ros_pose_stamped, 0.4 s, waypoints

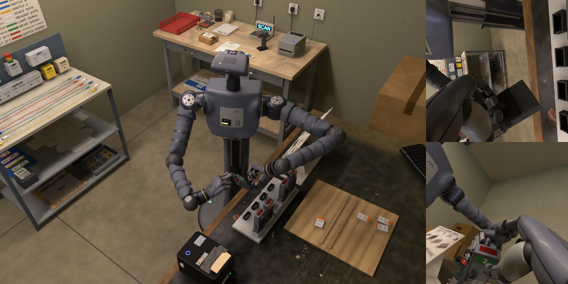R 443 43 1094, -57 74 -36, -13 35 93, 45, tips 15 17 125, 23 77 126, 7 77 125, -10 40 66, -21 39 59. L 400 130 1044, 35 -58 -74, 91 39 13, 3, tips 18 -33 107, 18 -57 109, 7 -45 63, -11 -43 56, -22 -42 51. Base. Camera 1592 205 2362, -74 -16 -66, -17 98 -4
right_pose: {position: {x: 0.4432, y: 0.0435, z: 1.0939}, orientation: {x: 0.222, y: -0.794, z: -0.524, w: 0.215}}
right_gripper: {position: 0.0452}
right_thumb: {thumb_x: 0.0146, thumb_y: 0.0170, thumb_z: 0.1247}
right_index: {index_x: 0.0234, index_y: 0.0772, index_z: 0.1256}
right_middle: {middle_x: 0.0067, middle_y: 0.0772, middle_z: 0.1253}
right_ring: {ring_x: -0.0098, ring_y: 0.0405, ring_z: 0.0660}
right_little: {little_x: -0.0211, little_y: 0.0387, little_z: 0.0593}
left_pose: {position: {x: 0.3998, y: 0.1296, z: 1.0440}, orientation: {x: 0.534, y: 0.764, z: -0.146, w: 0.331}}
left_gripper: {position: 0.0033}
left_thumb: {thumb_x: 0.0178, thumb_y: -0.0330, thumb_z: 0.1069}
left_index: {index_x: 0.0185, index_y: -0.0573, index_z: 0.1087}
left_middle: {middle_x: 0.0066, middle_y: -0.0454, middle_z: 0.0627}
left_ring: {ring_x: -0.0105, ring_y: -0.0432, ring_z: 0.0559}
left_little: {little_x: -0.0218, little_y: -0.0423, little_z: 0.0507}
base: {forward: 0.0000, left: 0.0000, turn_left: 0.000}

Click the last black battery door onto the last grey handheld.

right_pose: {position: {x: 0.4392, y: 0.0507, z: 1.0920}, orientation: {x: 0.222, y: -0.794, z: -0.524, w: 0.215}}
right_gripper: {position: 0.0454}
right_thumb: {thumb_x: 0.0147, thumb_y: 0.0168, thumb_z: 0.1247}
right_index: {index_x: 0.0234, index_y: 0.0773, index_z: 0.1256}
right_middle: {middle_x: 0.0066, middle_y: 0.0772, middle_z: 0.1252}
right_ring: {ring_x: -0.0098, ring_y: 0.0406, ring_z: 0.0660}
right_little: {little_x: -0.0208, little_y: 0.0386, little_z: 0.0593}
left_pose: {position: {x: 0.3995, y: 0.1300, z: 1.0449}, orientation: {x: 0.533, y: 0.765, z: -0.146, w: 0.331}}
left_gripper: {position: 0.0000}
left_thumb: {thumb_x: 0.0184, thumb_y: -0.0499, thumb_z: 0.0970}
left_index: {index_x: 0.0223, index_y: -0.0402, index_z: 0.0957}
left_middle: {middle_x: 0.0067, middle_y: -0.0445, middle_z: 0.0634}
left_ring: {ring_x: -0.0107, ring_y: -0.0434, ring_z: 0.0557}
left_little: {little_x: -0.0213, little_y: -0.0423, little_z: 0.0505}
base: {forward: 0.0000, left: 0.0000, turn_left: -0.001}
